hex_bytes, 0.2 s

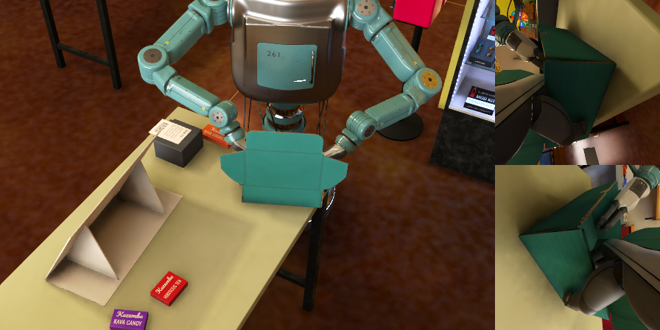R -6 1353 1277, -16 83 -53, 98 9 -16, 25, tips 14 27 123, 21 67 125, 4 67 124. L 213 1359 1258, -6 76 -64, 100 0 -8, 8, tips 13 -38 121, 21 -59 124, 3 -62 125. Base. Camera 1385, 0 71 71, 100 1 0

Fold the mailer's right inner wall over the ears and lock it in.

7FE7E2800800800800EC480D84B7ED7F77B87E78007D17F3800800800800800800FFF800800800800800800800800800800800800
